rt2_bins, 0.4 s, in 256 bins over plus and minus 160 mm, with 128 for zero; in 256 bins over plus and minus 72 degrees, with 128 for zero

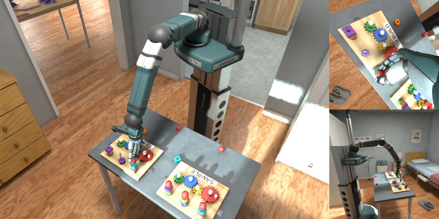R 611 224 106, 50 32 -80, -68 -43 -59, 23, tips 15 24 125, 22 62 125, 3 62 125. Base. Camera 853 862 1020, -42 -61 -67, -82 57 -2

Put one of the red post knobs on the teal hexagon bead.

0 128 128 127 129 128 141 194 127 119 130 128 130 128 128 134 129 128 128 128
